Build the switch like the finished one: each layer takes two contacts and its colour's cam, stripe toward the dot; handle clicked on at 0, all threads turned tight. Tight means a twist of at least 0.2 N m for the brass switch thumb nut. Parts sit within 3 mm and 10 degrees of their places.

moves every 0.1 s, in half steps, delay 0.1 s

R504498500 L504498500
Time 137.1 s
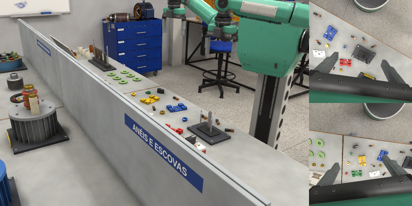C524 R529570638500600501576500436110e544520730 L573578551501600501576500435110e660535520

B504498498
B514494491
L498500499 B528489483
R492502497 B540485476
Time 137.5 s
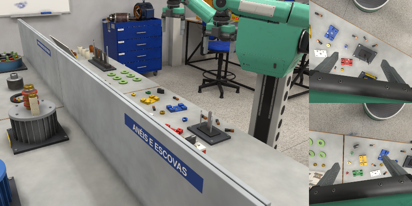C524 R524569640500600500575501434110e540520730 L566577551500600500574500433110e651535518

B547482473
B549480471
B546481473
B538485477
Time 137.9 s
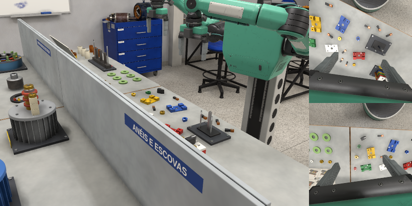C524 R502570641501600501569500428110e527521731 L537578550501600501569500427110e620535510

B527489484
B513495492
hold
hold
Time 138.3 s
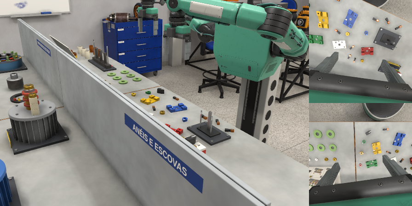C524 R495570643501600501567500426110e523520732 L527578551501600500566500425110e610535508

hold
hold
hold
hold
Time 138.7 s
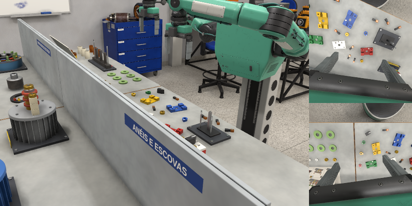C524 R496570643501600501567500426110e523520732 L528578551501600500566500425110e609535508

hold
hold
hold
hold
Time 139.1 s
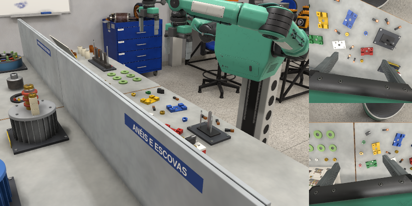C524 R496569643500600501567500426110e523520732 L528578551501600500566500425110e610535508

hold
R502498504500502500500
R501498506498506499500
R499500509497508501500
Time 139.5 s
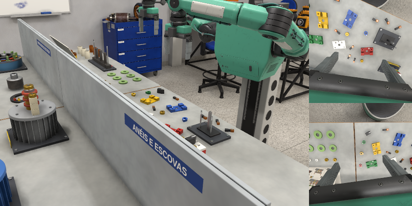C524 R496570644501600500565500424110e523521732 L528578551501600500566500425110e609535508

R497502512497512501500e505504510
R496504517498514499500e507506512
R495504518497518498500e507510514
R494506520494520498500e507516519
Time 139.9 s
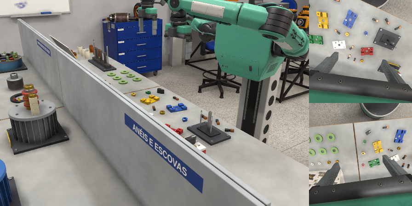C524 R494571647501600498557497418110e525523736 L528578551501600500566500425110e610535508

R492508523494524498500e507518522
R493510526495526497500e507522522
R495512526493526496500e508526524
R494516524493528496500e508528524
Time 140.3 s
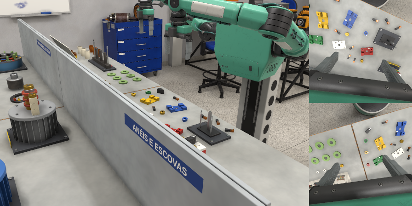C524 R492573652503600492541492409110e527529742 L528578551501600500566500425110e610535508

R494520524493530493500e505534525
R495522523491532492500e505538525
R496524521492534490500e504540524
R496528517492534490500e501542520
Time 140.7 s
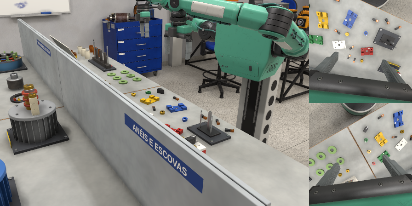C524 R490579657506599485518484403110e528537747 L528578551501600500566500425110e610535508

R497530512493532488500e498546518
R500532507492532487500e496550517
R501536503493534486500e492552512
R502538497494532484500e487556508
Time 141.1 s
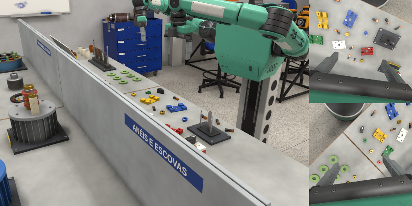C524 R489586659511597477491478403110e528547751 L528578551501600500566500425110e610535508

R505538489494530484500e483560504
R508536481494530484500e481560500
R510536473496530483500e475556491
R511536469498526482500e471554486
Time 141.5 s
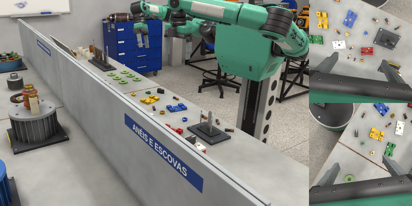C524 R490594655517594470467477409110e525559752 L528578551501600500566500425110e610535508

R512534463498524482500e467554481
R514530457499524483500e465548477
R517528452502524482500e464540472
R518526450504522483500e462534466
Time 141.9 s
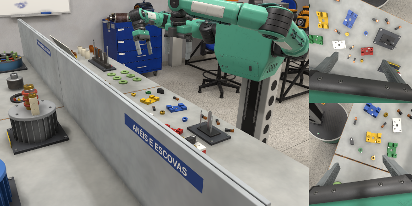C524 R492602646524591466448482416110e519568747 L528578551501600500566500425110e610535508

R521522449505520484500e462532463
R522518448508518488500e461522461 Le495500504
R523516446509518489500e460514459
R524512441511520490500e456502450 Le495500504
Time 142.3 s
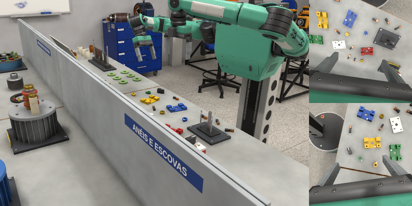C524 R496607635528590467436492424110e511573740 L528578551501600500566500425110e610535508

R524510444513518492500e458496451
R523508453513518494500e466490454 Le499502502
R523506458515518495500e467482455 Le499502502
R519502463516518498500e472476455
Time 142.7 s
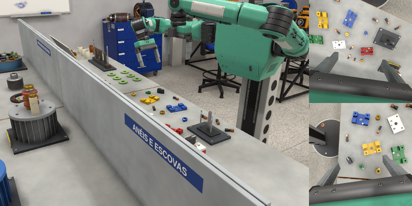C524 R500609624528592472425503433110e503571730 L528578551501600501566500425110e610535508

R517502466514518500500e475470458
R516502472515518503500e478466457
R512500477517518504500e480464461
R510498480516518505500e483460463
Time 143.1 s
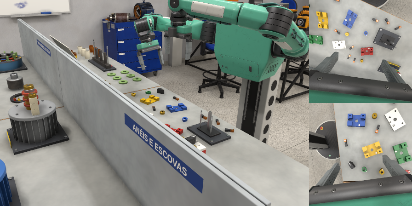C524 R503610618524595480417510445110e499564721 L528578551501600500566500425110e610535508

R505498484515518507500e487460465
R503498488515518507500e489462469
R501496491513518509500e492460471
R498496496513518509500e496456476
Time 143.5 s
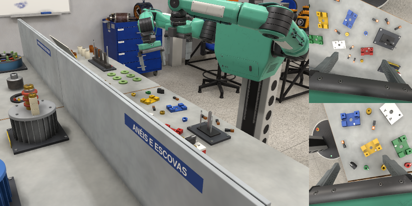C524 R503610615517598488410510458110e497555715 L528578551501600500566500425110e610534508

R498494499511518509500e500458478
R496492500511518509500e501460484
R493492503511518509500e502462482
R492494505508516510500e505462484
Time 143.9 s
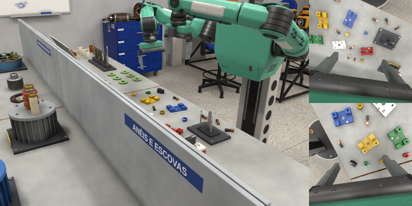C524 R502609615509599494405507471110e497547711 L528578551501600500566500425110e610534508

R494494506506514509500e506466487
R494492506507512507500e505470489
R494492506506512506500e504474486
R495494504505510508500e504478491
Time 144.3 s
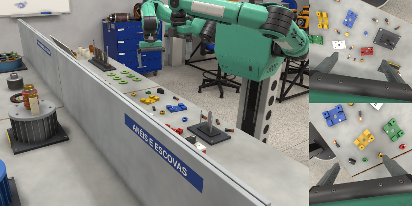C524 R500608617504600498402503481110e498540710 L528578551501600500566500425110e610534508

R498494503503508507500
R500496504502506504500
Re502490494
R502496501
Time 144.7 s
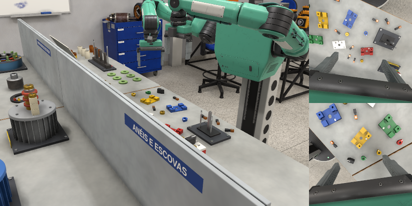C524 R499607617500600500401500485110e499538710 L528578551501600500566500425110e610534508

hold
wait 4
R504496500
hold
hold
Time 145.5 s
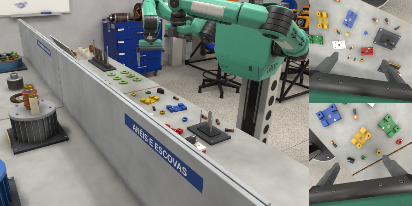C524 R499607617500600500401500485110e499537710 L528578551501600500566500425110e610534508

hold
R495506482e489506476 L505514510500490500500
R485518464502500501465e479514455 L506534523500478500500
R471532438 L507560540500462500500
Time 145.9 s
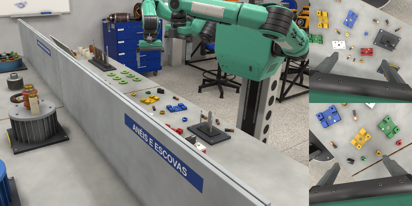C524 R497609614500600500401500485099e497538705 L528581553501600500572500431110e609535508

R459544416500502500460 L507580555499450502500
R453550403500502500463 L511592564499444502500
R453556400499500502473 L512600570502442501500
R455558404e482518388 L514604571502440501500
